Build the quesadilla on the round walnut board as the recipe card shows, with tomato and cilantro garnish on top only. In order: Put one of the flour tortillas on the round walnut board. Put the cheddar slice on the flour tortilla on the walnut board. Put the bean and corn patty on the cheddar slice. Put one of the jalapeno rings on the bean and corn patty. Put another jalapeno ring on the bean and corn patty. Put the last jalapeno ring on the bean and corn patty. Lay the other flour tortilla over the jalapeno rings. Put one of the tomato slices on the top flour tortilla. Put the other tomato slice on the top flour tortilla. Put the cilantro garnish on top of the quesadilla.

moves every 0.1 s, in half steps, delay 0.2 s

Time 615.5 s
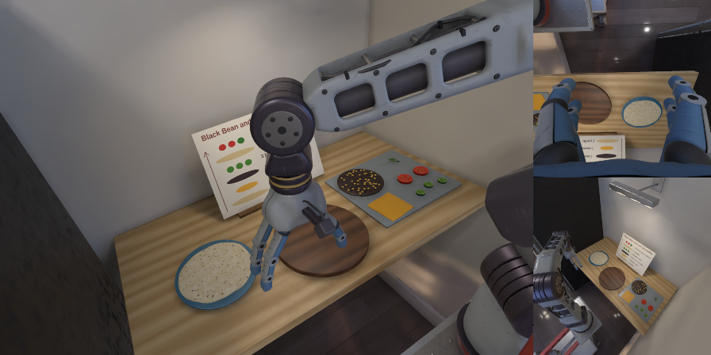C535 R499603337500600500412500452126t518426647i518574647m482574647r482426647e592526331

hold
B500500506
B500500520
B500500537
B500500545
B500500539
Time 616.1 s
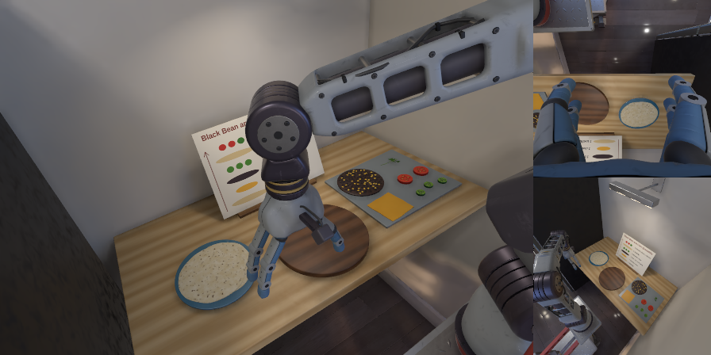C535 R497603333500600500414500449126t518426647i518574647m482574647r482426647e591526330

B500500522
hold
hold
hold
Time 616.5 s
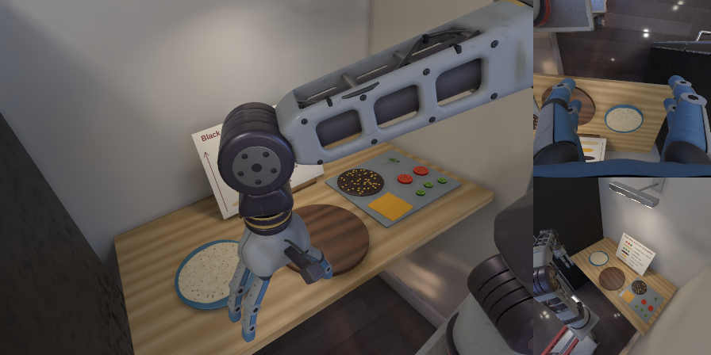C535 R491603320500600500419500441126t518426647i518574647m482574647r482426647e584526325

hold
hold
R466500531t500503500i500498500m500498500r500502500
R431500560t500506500i500494500m500494500r500506500
R411504578t500509500i500491500m500491500r500509500
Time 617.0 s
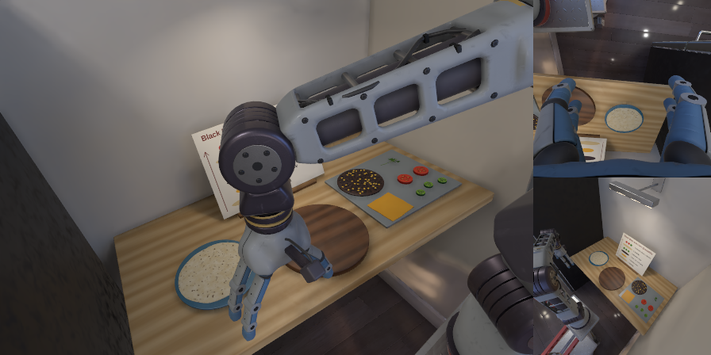C535 R491603320500600500419500441126t518426647i518574647m482574647r482426647e583526325

R414500577t500510500i500490500m500490500r500510500
R414502577t500509500i500490500m500490500r500510500
R414502577502502501500t500507500i500489500m500489500r500511500
R415502576502504501500t500505500i500489500m500489500r500511500
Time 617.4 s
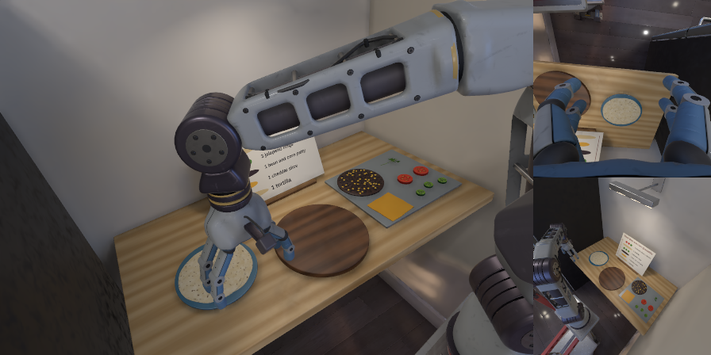C535 R474603336500600500419500442109t518437647i518563647m482563647r482437647e565529328

R412502576500504500500t500505500i500489500m500489500r500511500
R412500576500504500500t500506500i500489500m500489500r500511500
R414502577502506501500t500507500i500489500m500489500r500511500
R415500576t500508500i500489500m500489500r500511500
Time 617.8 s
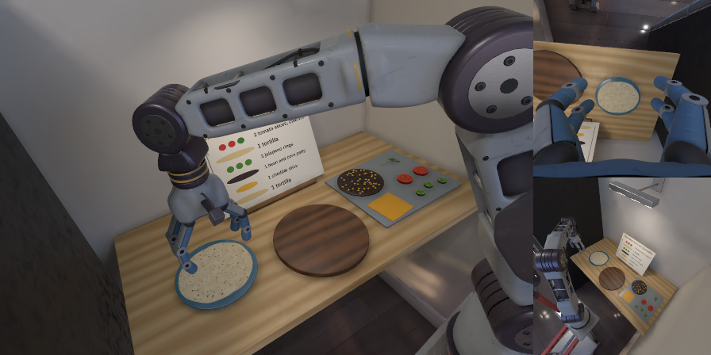C535 R457603351501600500418500443089t518445647i518550647m482550647r482450647e546536334

R415504576501504503500t500509500i500489500m500489500r500511500
R415512576499504502500t500509500i500489500m500488500r500512500
R421524570500504500500t500509500i500488500m500488500r500512500
R436556555500504500500t500509500i500488500m500488500r500512500
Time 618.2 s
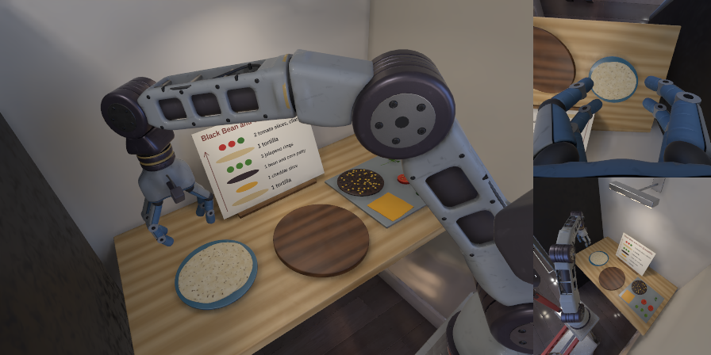C535 R442603365500600500416500446069t518454647i518538647m482538647r482462647e532544341

R455586539502504501500t500509500i500494500m500494500r500506500
R471604527502504501500t500510500i500495500m500495500r500505500
R480610519502504501500t500511500
R484612516499506502500t500504499i500492498m500492498r500508498
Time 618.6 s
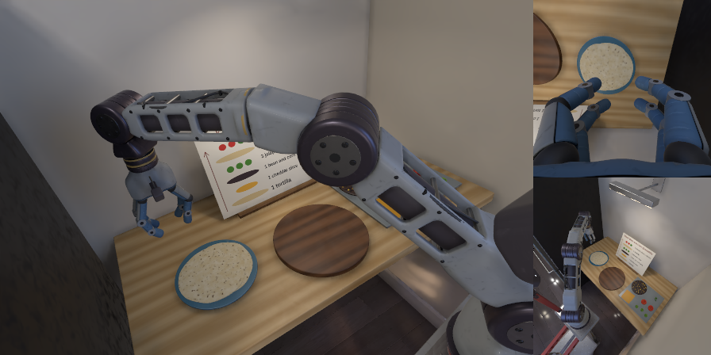C535 R428613377500600500414500448045t518465647i518526647m482525647r482475647e517558348

R485610514t500513496i500480493m500480493r500520493
R486600513500504500500t500503500i500501500m500501500r500499500
R488582509
R491562508502502501500
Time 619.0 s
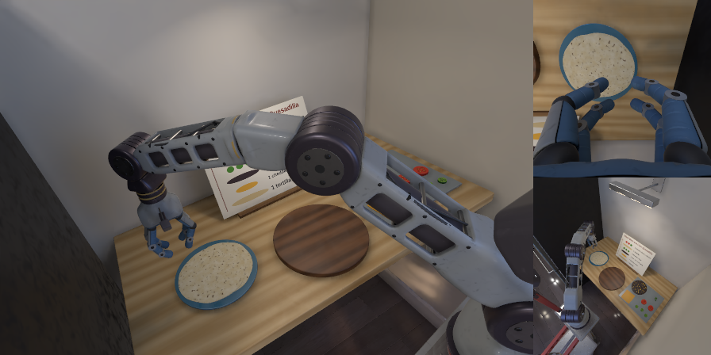C535 R424638381500600499413500451018t518479645i518513644m482513644r482487644e512565352

R493542508
R498520503
hold
hold
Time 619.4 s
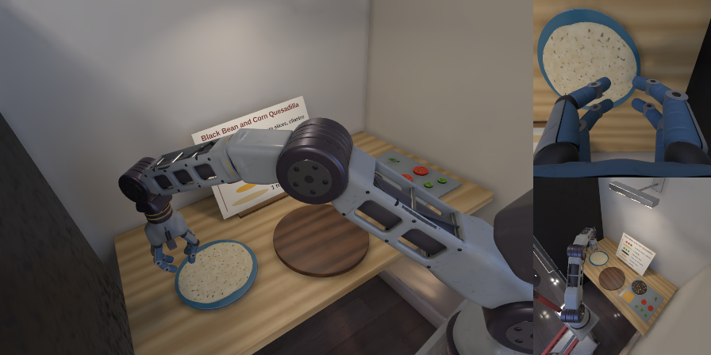C535 R422649383500600500412500452030t518477647i518523647m482522647r482478647e509569353

hold
R501538494504502493500
R503574488507502488500
R501592487507500483500
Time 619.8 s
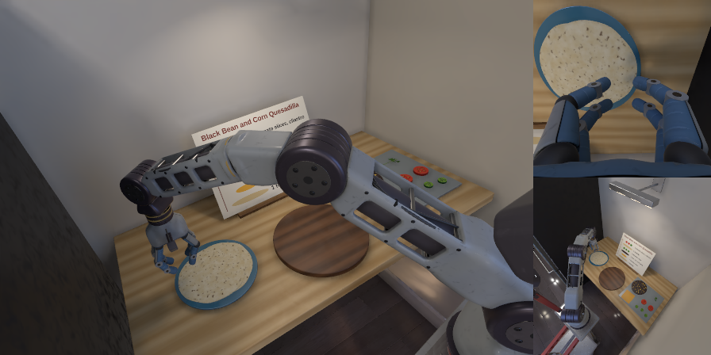C535 R422650383500600500412500452030t518477647i518523647m482523647r482477647e509569353

R501576491507500488500
R500558496505500491500
R502534497
R503518499
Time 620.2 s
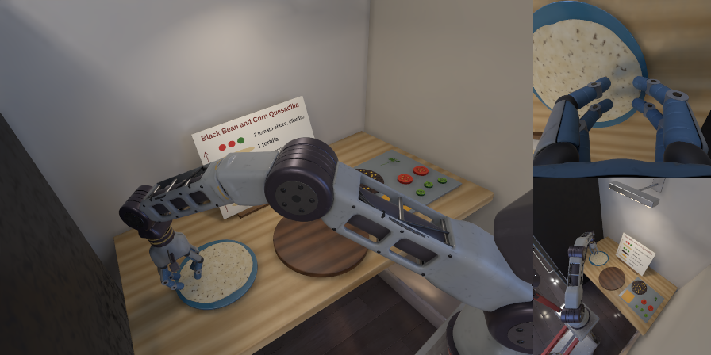C535 R423667381510599505412511453030t518477647i518523647m482523647r482477647e502578351

hold
hold
R500510500m500503502
R495504497i500503502
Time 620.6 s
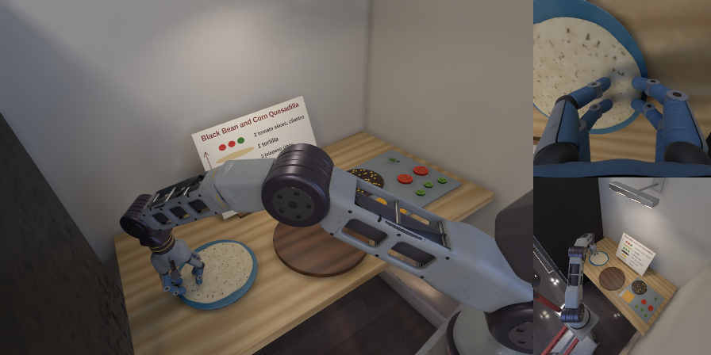C535 R422668380509599506412511453029t518477647i518521645m482521645r482477647e502578351

R488504493m500504502
R483504490500500500500i500505502
R484506491496500507500i500505502m500506502
R491508495492500514500i500506502
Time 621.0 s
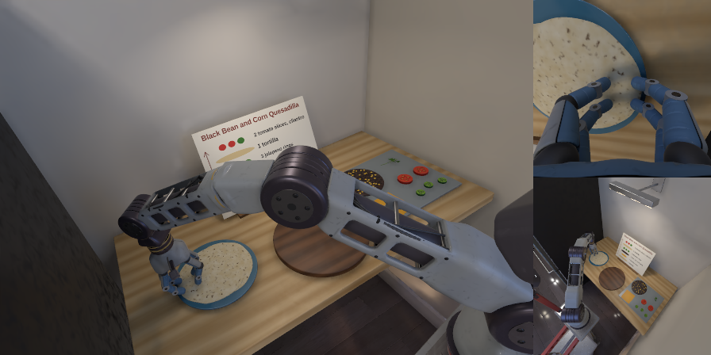C535 R421668380510599506412512453028t518477647i518521646m482520646r482477647e501580351

Rm500507502
Ri500507502m500507502
Rm500507502
Ri500507502
